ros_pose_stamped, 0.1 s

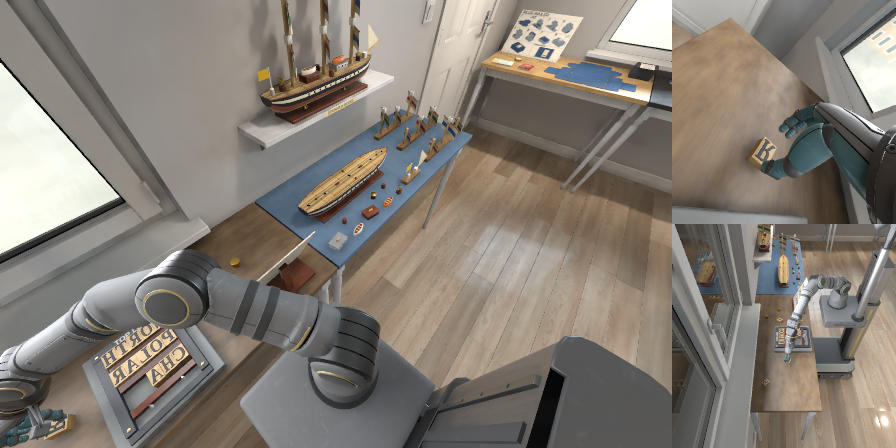R 439 473 56, 0 0 -100, 34 94 0, 47, tips 13 10 104, 18 69 105, 3 69 105. Base. Head -48 50. Camera -9 102 696, 43 -49 -76, -75 -67 0
pose: {position: {x: 0.4389, y: 0.4725, z: 0.0555}, orientation: {x: -0.174, y: -0.985, z: -0.001, w: 0.001}}
gripper: {position: 0.0470}
thumb: {thumb_x: 0.0125, thumb_y: 0.0097, thumb_z: 0.1044}
index: {index_x: 0.0178, index_y: 0.0691, index_z: 0.1052}
middle: {middle_x: 0.0032, middle_y: 0.0695, middle_z: 0.1051}
base: {forward: 0.0000, left: 0.0000, turn_left: 0.000}
head: {pan: -0.843, tilt: 0.865}

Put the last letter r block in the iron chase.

pose: {position: {x: 0.4380, y: 0.4727, z: 0.0468}, orientation: {x: -0.174, y: -0.985, z: -0.001, w: 0.001}}
gripper: {position: 0.0472}
thumb: {thumb_x: 0.0127, thumb_y: 0.0099, thumb_z: 0.1044}
index: {index_x: 0.0177, index_y: 0.0686, index_z: 0.1052}
middle: {middle_x: 0.0033, middle_y: 0.0696, middle_z: 0.1052}
base: {forward: -0.0001, left: 0.0001, turn_left: 0.000}
head: {pan: -0.842, tilt: 0.864}
